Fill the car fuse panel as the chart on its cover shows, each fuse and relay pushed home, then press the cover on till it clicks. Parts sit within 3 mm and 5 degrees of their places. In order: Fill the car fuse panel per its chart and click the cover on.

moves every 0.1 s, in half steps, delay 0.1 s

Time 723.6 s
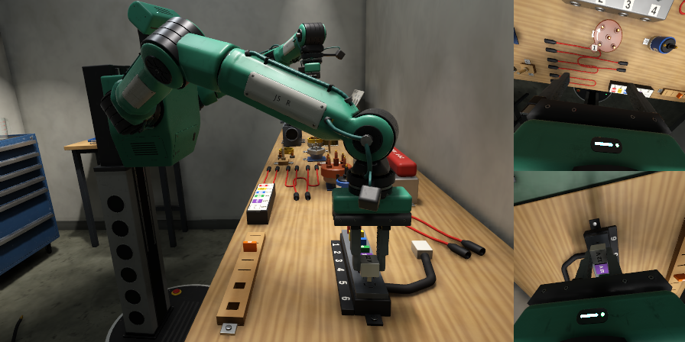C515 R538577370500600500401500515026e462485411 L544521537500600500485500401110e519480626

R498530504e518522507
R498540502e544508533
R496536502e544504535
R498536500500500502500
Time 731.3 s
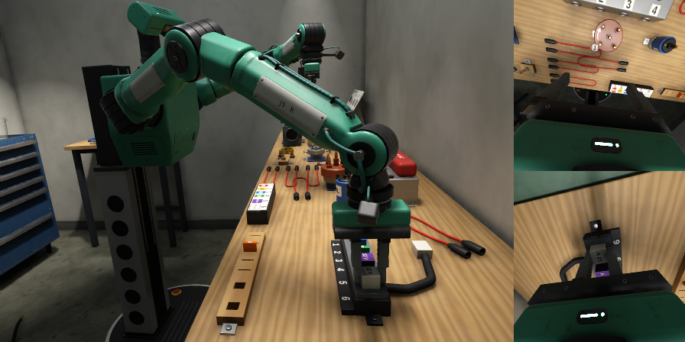C515 R539581370502600498401502515026e471483419 L544521537500600499485500401110e519481625

R496480502e487502487
R496474502502500502500e491502489
hold
R496474504
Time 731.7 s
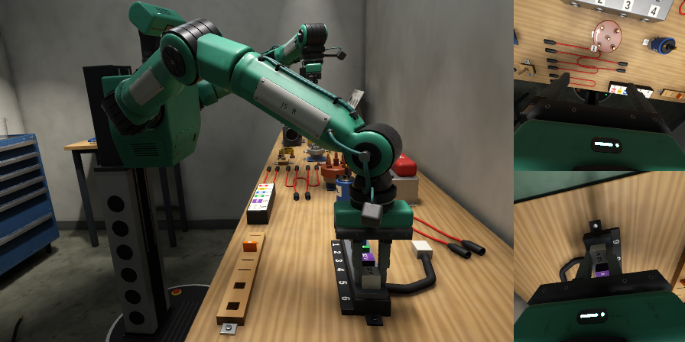C515 R539581370500600501401500515026e468483417 L545521536500600500485500401110e519480626

hold
R496474504498500500540
R496474504498500500540
R496482504500500500540
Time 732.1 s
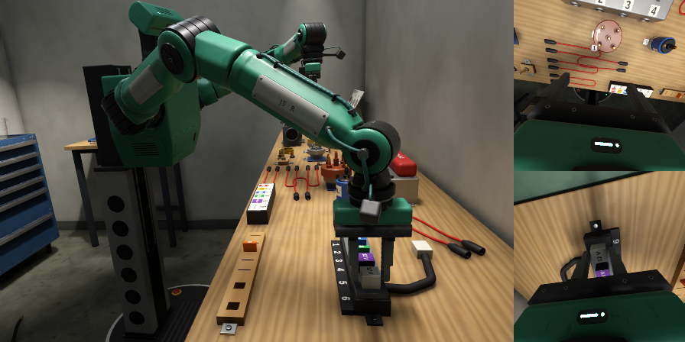C515 R538578370501600499401501515059e467481417 L544521537500600500485500401110e519480626

R498500502500500502527
hold
hold
R496492502
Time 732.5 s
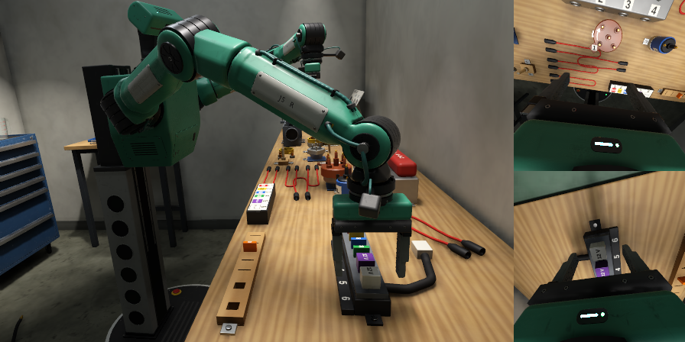C515 R538579370500600500401500515086e468482417 L545521536500600500485500401110e519480625

R494470504e489498493
R493450511e475488484
R483448539e457468481
R469460574e445456480
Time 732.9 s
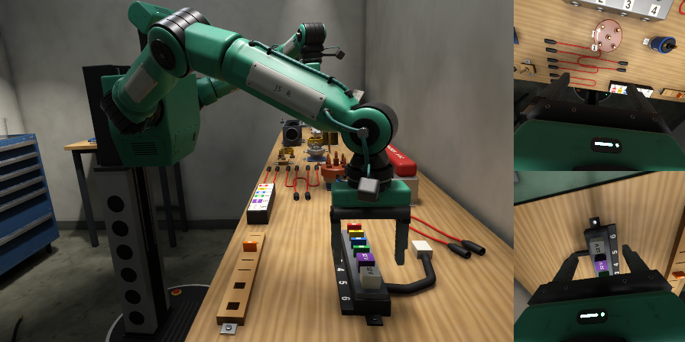C515 R537571374500600500401500515086e462477414 L545521537500600500485500401110e519480626

R463476599e438464476
R461486607e447470482
R461494607e464470494
R459498609e470476496
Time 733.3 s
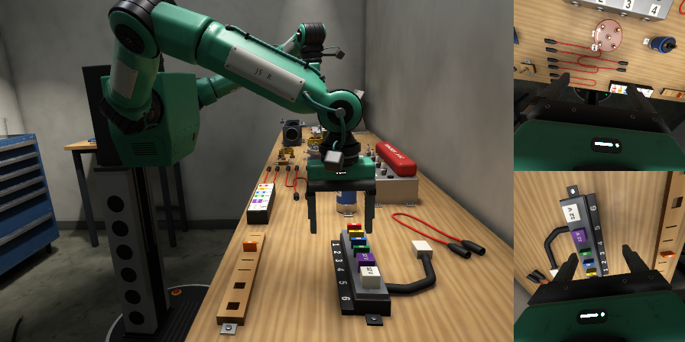C515 R529568398501600500401501515086e449468411 L545521537500600500485500401110e519480626

R459500609e478478501
R459498607500500500500e487474509
R459498607e488484505
R459498609e492490503
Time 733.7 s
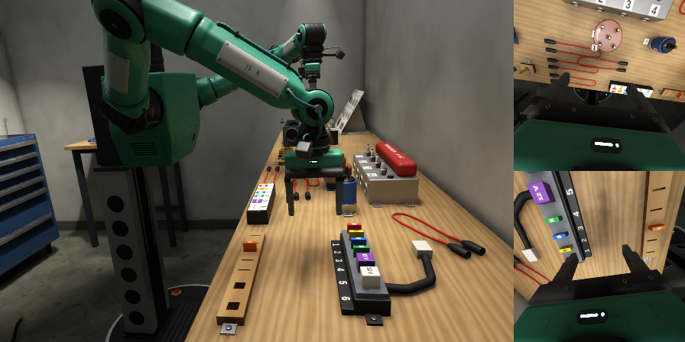C515 R522568418501600499401501515086e444462412 L545521537500600500485500401110e519480626

R459498607e498498500
R459500607e504496504
R459500607e510504503
R459498609500498502500e514512499
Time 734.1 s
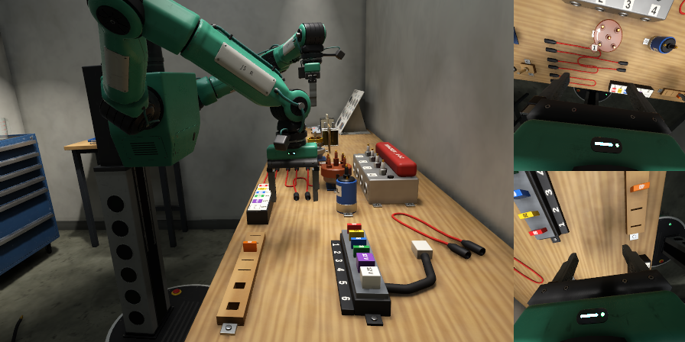C515 R514569441501600500401501515086e443461412 L545521537500600500485500401110e519480625

R459498609e522510505
R459500607500500500500e531508512
R461500607e537508516
R459500607e543516515
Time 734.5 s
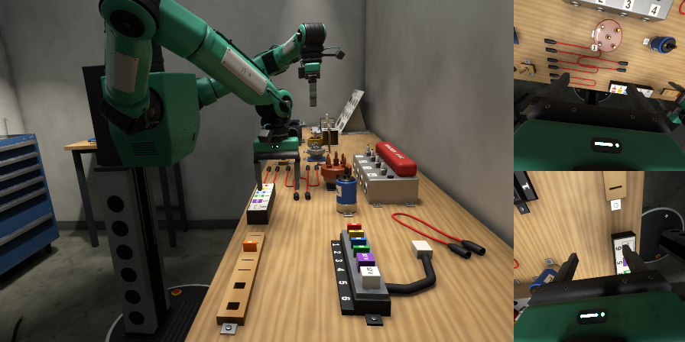C515 R505569467501600499401501515086e448462414 L545521537500600500485500401110e519481625

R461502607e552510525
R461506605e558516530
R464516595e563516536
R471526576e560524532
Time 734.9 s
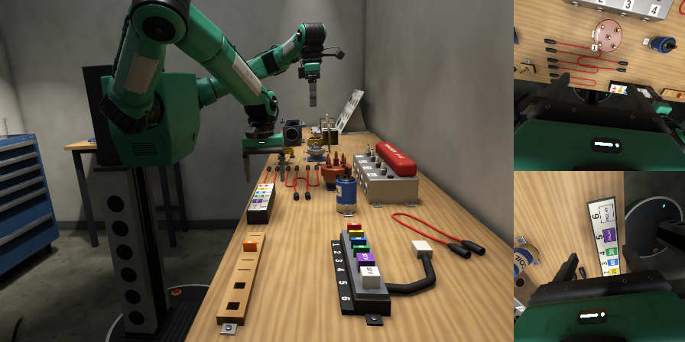C515 R498571488501600499401501515086e460464420 L545521537500600500485500401110e519481625

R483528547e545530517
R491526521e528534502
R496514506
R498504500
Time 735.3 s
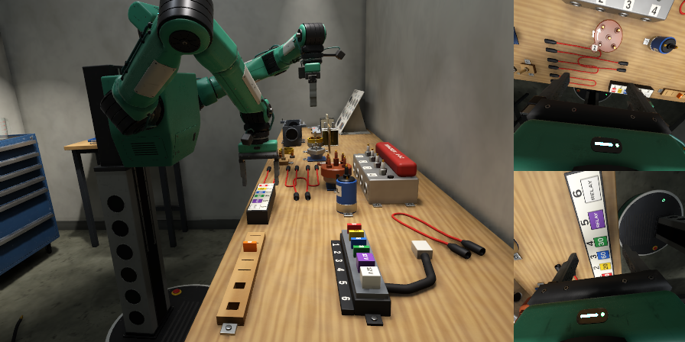C515 R497576492500600499401500515086e466469423 L545521537500600500485500401110e519480625

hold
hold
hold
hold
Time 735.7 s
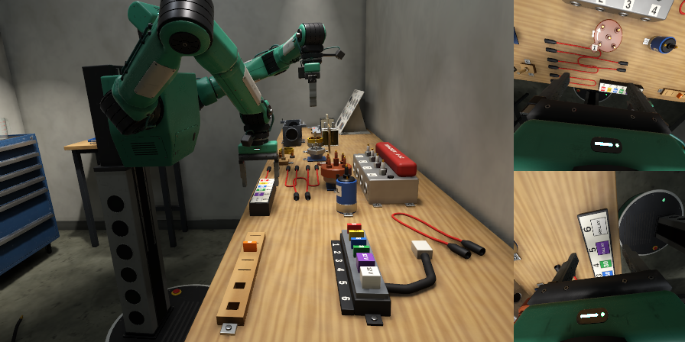C515 R497576492500600500401500515086e466469422 L545521537500600500485500401110e519480625

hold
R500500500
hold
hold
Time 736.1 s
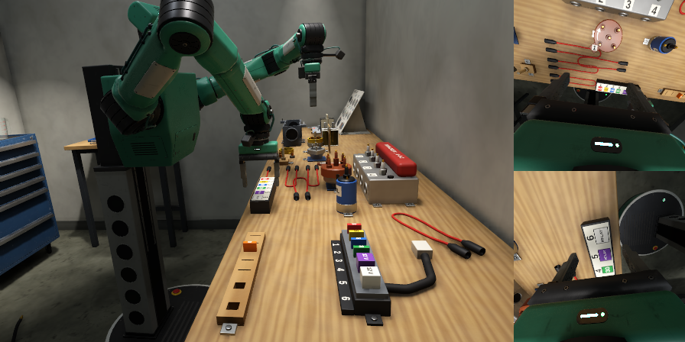C515 R497576492500600500401500515086e466469422 L545521537500600500485500401110e519480625

R498498502
hold
B500505500
B500517500
B500531500
B500540500
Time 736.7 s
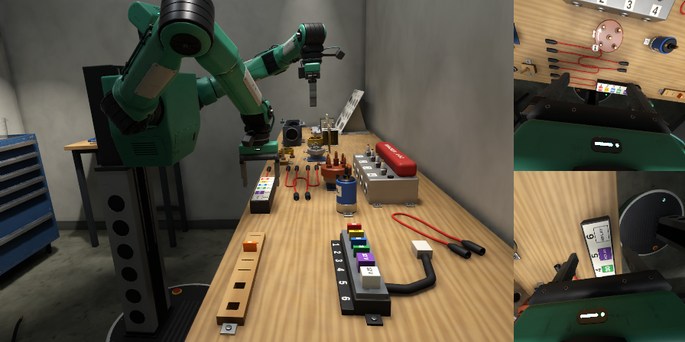C515 R498576495500600500401500515086e468469429 L545521540500600500485500401110e520480632

B500538500
B500526500
hold
hold
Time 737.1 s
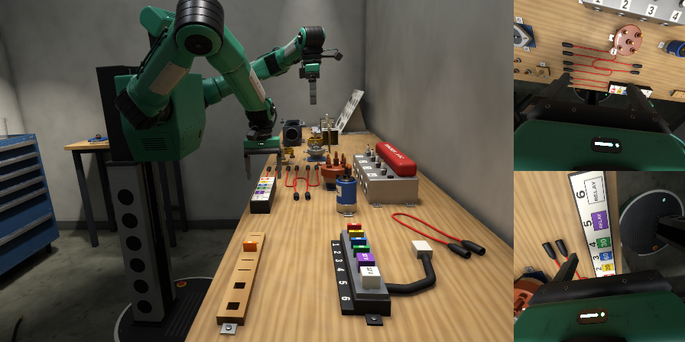C515 R500576512500600499401500515086e469469440 L548521557500600499485499401110e522480643

hold
hold
hold
hold
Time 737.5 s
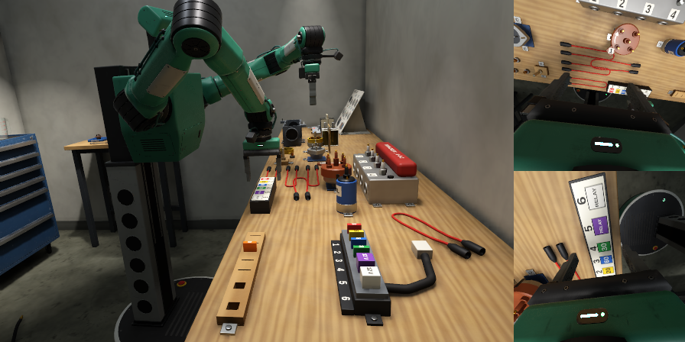C515 R500576509500600500401500515086e469469440 L547521554500600500485500401110e522480643

hold
hold
hold
hold
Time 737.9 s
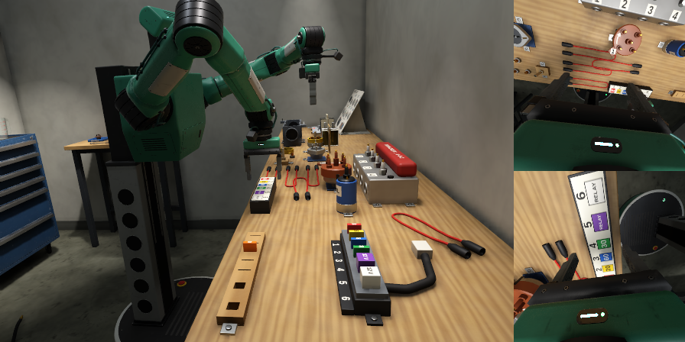C515 R500576510500600500401500515086e469469440 L547521554500600500485500401110e522480643

R496528502
R496558502
R496564502
R498552500
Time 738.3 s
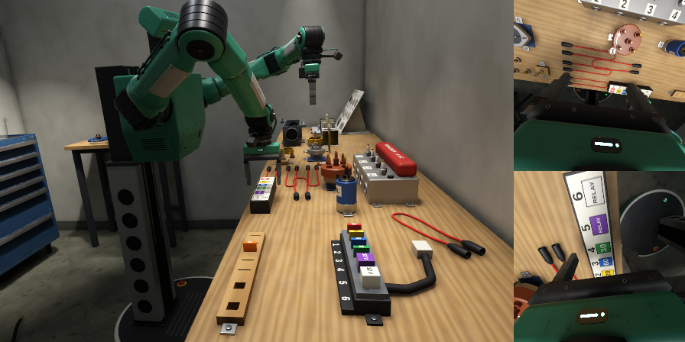C515 R500584510500600499401500515086e474474442 L547521554500600500485500401110e522480643

R496528500
R496508502
hold
hold
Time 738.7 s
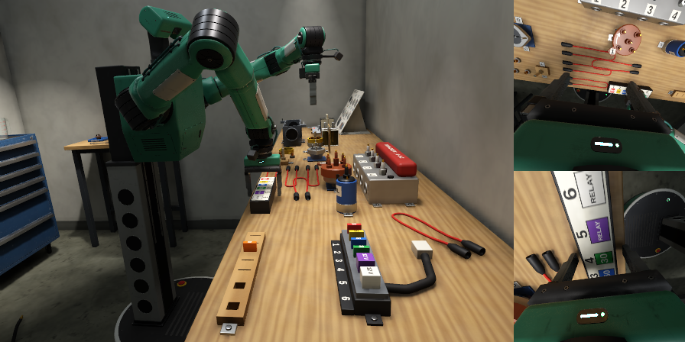C515 R499590510500600499401500515086e476476443 L547521554500600500485500401110e522480643

R500498500500500500466
hold
hold
hold
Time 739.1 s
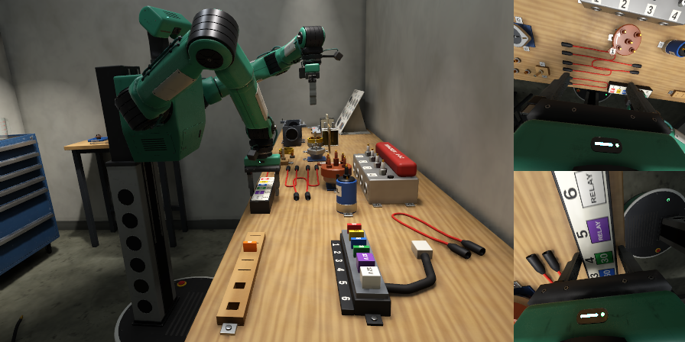C515 R499590510500600500401500515057e476476442 L547521554500600500485500401110e522480643

R498492502
R498468500
R498440496500500500493e469474482
R501414484500500500504e448468469
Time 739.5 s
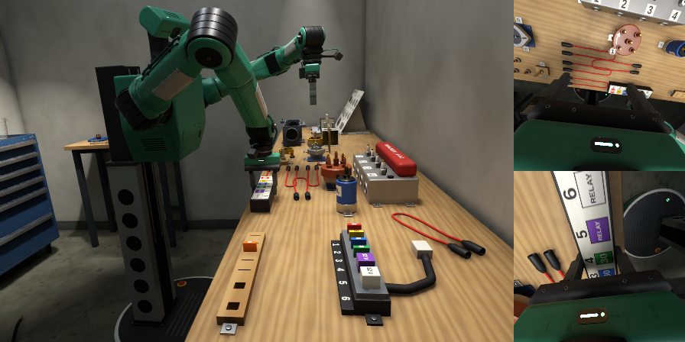C515 R500583509500600500401500515057e472473441 L547521554500600500485500401110e522480643

R506406466
R512420439
R518444417
R523470400
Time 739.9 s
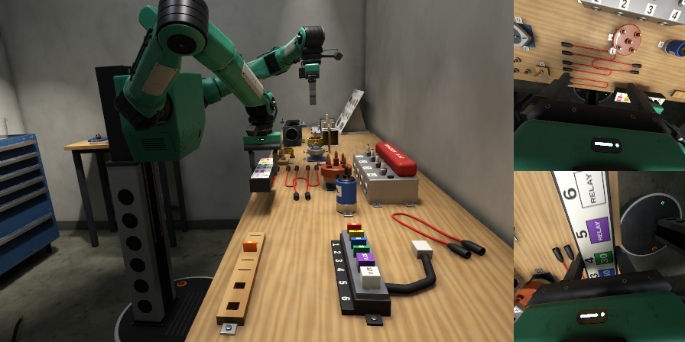C515 R502567497500600500401500515057e455468430 L547521554500600500485500401110e522480643

R525490394
R525498394e441538454
R525498394e447540459
R523496392
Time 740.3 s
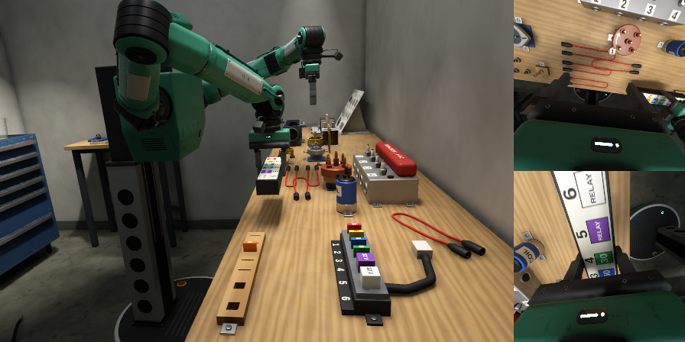C515 R506566477500600501401500515057e440476420 L547521554500600500485500401110e522480643

R523496394
R525498394
R527498394
R525498394
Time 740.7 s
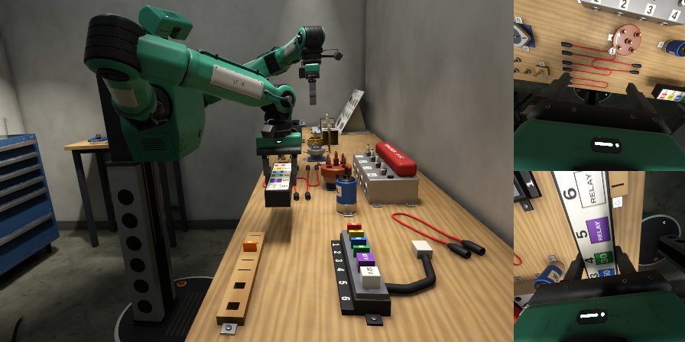C515 R512566451500600501401500515057e431482415 L547521554500600500485500401110e522480643

R525496392498502500500
R525496392e498520494
R525498394
R525498396
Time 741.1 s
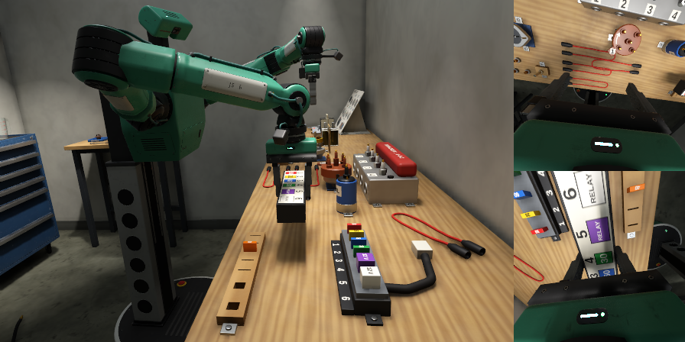C515 R516566430499600501401499515057e429486413 L547521554500600500485500401110e522481643

R525496396
R525496394
R525498398
R520506416
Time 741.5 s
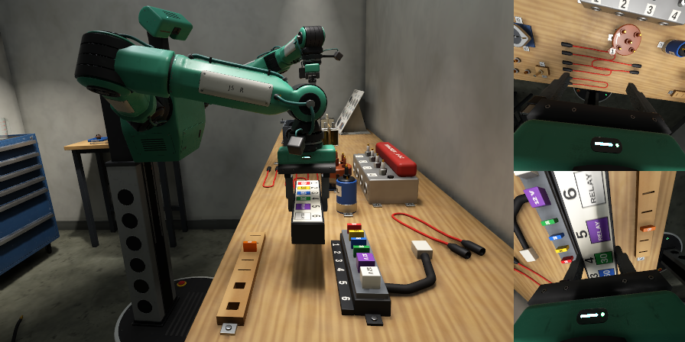C515 R522566404500600500401500516057e432487413 L547521554500600500485500401110e522481643

R514512439
R508514469
R501510492
R498504502e514496505
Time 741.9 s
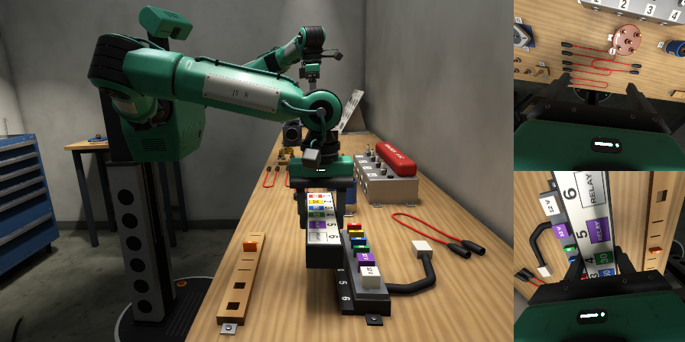C515 R524570395500600500401500516057e436488414 L547521554500600500485500401110e522480643

R498500504e515490507
Re513490507
hold
hold
